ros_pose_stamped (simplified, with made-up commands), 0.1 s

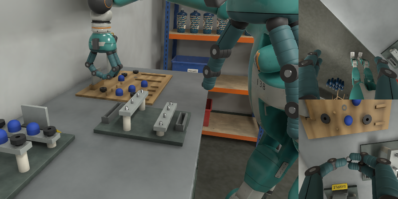R 539 -329 949, 0 -1 -100, -71 70 0, 3, tips 0 -12 129, 12 10 131, -12 6 130. L 508 232 1076, 0 0 -100, 0 -100 0, 126, tips 0 75 145, 12 -74 147, -12 -74 147. Base. Camera 736 434 1180, -40 -84 -36, -91 42 2
right_pose: {position: {x: 0.5390, y: -0.3292, z: 0.9486}, orientation: {x: 0.385, y: -0.923, z: 0.003, w: 0.003}}
right_gripper: {position: 0.0034}
right_thumb: {thumb_x: 0.0000, thumb_y: -0.0121, thumb_z: 0.1294}
right_index: {index_x: 0.0115, index_y: 0.0105, index_z: 0.1313}
right_middle: {middle_x: -0.0115, middle_y: 0.0064, middle_z: 0.1300}
left_pose: {position: {x: 0.5075, y: 0.2317, z: 1.0759}, orientation: {x: 1.000, y: 0.001, z: 0.000, w: 0.000}}
left_gripper: {position: 0.1261}
left_thumb: {thumb_x: 0.0000, thumb_y: 0.0751, thumb_z: 0.1454}
left_index: {index_x: 0.0115, index_y: -0.0740, index_z: 0.1466}
left_middle: {middle_x: -0.0115, middle_y: -0.0740, middle_z: 0.1465}
base: {forward: 0.0000, left: 0.0000, turn_left: 0.000}

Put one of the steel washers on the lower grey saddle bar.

right_pose: {position: {x: 0.5217, y: -0.2702, z: 0.9486}, orientation: {x: 0.397, y: -0.918, z: 0.003, w: 0.003}}
right_gripper: {position: 0.0006}
right_thumb: {thumb_x: 0.0000, thumb_y: -0.0094, thumb_z: 0.1279}
right_index: {index_x: 0.0115, index_y: 0.0065, index_z: 0.1283}
right_middle: {middle_x: -0.0115, middle_y: 0.0065, middle_z: 0.1303}
left_pose: {position: {x: 0.5076, y: 0.2318, z: 1.0759}, orientation: {x: 1.000, y: 0.001, z: 0.000, w: 0.000}}
base: {forward: 0.0001, left: -0.0001, turn_left: 0.000}
